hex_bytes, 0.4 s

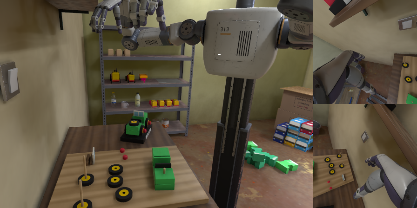R -188 -32 882, 0 100 0, -55 0 -84, 96, tips 15 -12 123, 21 106 124, 4 102 125, -13 105 122, -28 104 102. L -17 -35 506, 0 100 0, 55 0 84, 96, tips 15 12 123, 21 -106 124, 4 -106 125, -13 -107 122, -28 -104 102. Base. Camera 1351, 1 30 96, 100 -3 0

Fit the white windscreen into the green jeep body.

80080080080080080041A8008008007D480080081F59F57D81A50B53F8584C25E7800800800800800800000800800800800800800800800800800800800800800800800800800
